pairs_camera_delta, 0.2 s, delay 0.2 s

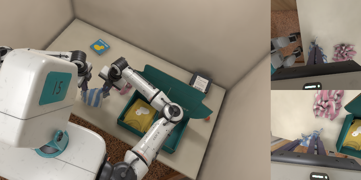R -160 -4 1142, -36 38 85, 81 57 9, 9. L -272 -11 1139, -11 47 88, 36 -80 48, 4. Base. Camera 1179, 11 -47 -88

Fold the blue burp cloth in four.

R: position x=-26 y=-2 z=+48 rotation rx=+0.3 ry=+0.1 rz=+0.1 grip=-5 | L: position x=-27 y=+0 z=+49 rotation rx=+0.0 ry=-0.1 rz=+0.1 grip=-3 | base forward=+0 left=+0 turn_left=+0.0
